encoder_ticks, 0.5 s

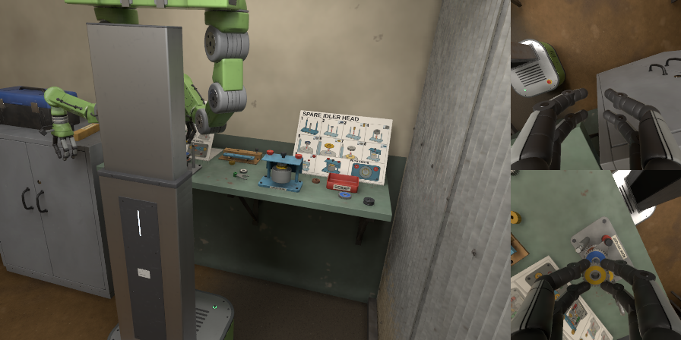R joints -48 -3 41 76 117 151 15, 362 112 134, 0 0 -100, -86 51 0, 14, tips 19 -15 146, 18 15 145, -18 14 146, -18 -16 145. L joints 80 -22 60 61 137 123 -53, 146 572 70, 0 0 -100, 34 94 0, 24, tips 19 20 146, 18 -20 147, -18 -20 147, -18 19 147. Torso joints 808. Base. Camera -1030 -613 626, 89 25 -37, 28 -96 4
1507,2016,2514,2909,3383,3767,2221,14,19,-15,146,18,15,145,-18,14,146,-18,-16,145,2961,1803,2728,2745,3611,3451,1443,24,19,20,146,18,-20,147,-18,-20,147,-18,19,147,808,0,0,2048

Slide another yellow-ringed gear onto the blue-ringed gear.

1506,2020,2492,2917,3405,3741,2244,1,18,-6,142,21,1,139,-15,-2,139,-15,1,138,2961,1802,2730,2746,3610,3453,1442,23,18,20,147,18,-20,146,-18,-20,147,-18,20,147,807,0,0,2048
